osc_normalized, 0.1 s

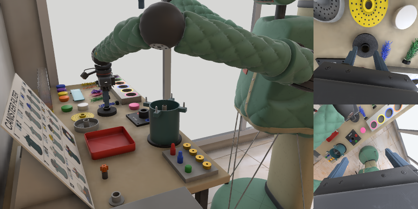R 609 -125 458, 0 1 -100, -9 -100 -1, 110. L 783 -74 56, 0 0 -100, 18 -98 0, 48. Base. Camera 674 1056 481, -10 -92 -37, -99 11 -1

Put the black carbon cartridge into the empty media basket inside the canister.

[0.000, 0.000, 0.000, 0.000, 0.000, 0.000, -1.00, 0.001, 0.000, -0.021, 0.000, 0.000, 0.000, 0.12, 0.000, 0.000, 0.000]
